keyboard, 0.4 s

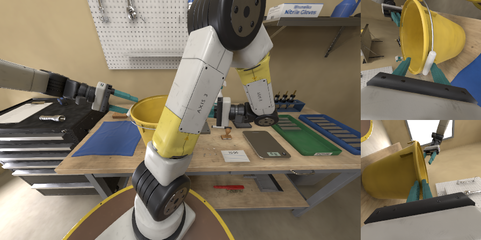R 58 259 451, -95 14 30, -13 -99 4, 11. L -220 255 494, 80 49 34, -52 85 0, 64. Camera 521, 0 56 83, 100 0 0

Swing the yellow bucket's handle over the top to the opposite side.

R> x11 L> f15 l1
